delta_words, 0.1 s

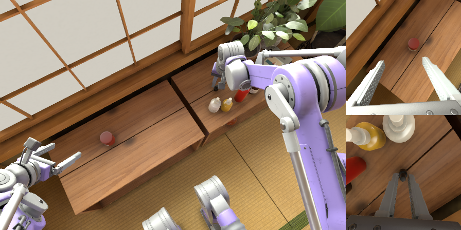R 193 886 445, 0 100 0, -95 0 32, 20. L -334 705 128, 16 85 50, 95 0 -31, 80. Camera 1226, 0 94 33, 100 0 0

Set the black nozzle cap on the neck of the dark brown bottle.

R up 32 near 1 close 20 L right 0 open 1
